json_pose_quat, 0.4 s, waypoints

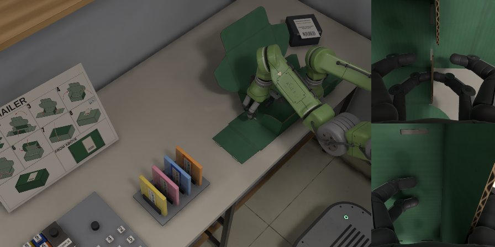R 463 -38 1, -1 1 -100, -100 0 1, 46, tips 18 -31 130, 18 32 131, -18 32 130, -18 -32 130. L 556 129 58, 5 0 -100, 1 100 0, 48, tips 18 32 131, 18 -32 131, -18 -8 135, -18 6 135. Base. Camera 23 961 1237, 44 -41 -80, -68 -73 0
{"right": {"position": [0.463, -0.038, 0.001], "rotation": [0.000, 0.708, -0.707, -0.007], "gripper": 0.046, "thumb": [0.018, -0.031, 0.130], "index": [0.018, 0.032, 0.131], "middle": [-0.018, 0.032, 0.130], "ring": [-0.018, -0.032, 0.130]}, "left": {"position": [0.556, 0.129, 0.058], "rotation": [0.023, 0.004, 1.000, 0.000], "gripper": 0.048, "thumb": [0.018, 0.032, 0.131], "index": [0.018, -0.032, 0.131], "middle": [-0.018, -0.008, 0.135], "ring": [-0.018, 0.006, 0.135]}, "base": [0.000, 0.000, 0.000]}

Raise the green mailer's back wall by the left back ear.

{"right": {"position": [0.459, -0.040, -0.015], "rotation": [0.018, 0.707, -0.707, -0.015], "gripper": 0.048, "thumb": [0.018, -0.033, 0.133], "middle": [-0.018, 0.032, 0.131], "ring": [-0.018, -0.045, 0.137]}, "left": {"position": [0.531, 0.129, 0.037], "rotation": [0.018, 0.002, 1.000, -0.003], "index": [0.018, -0.033, 0.131], "middle": [-0.018, 0.004, 0.129], "ring": [-0.018, -0.005, 0.129]}}
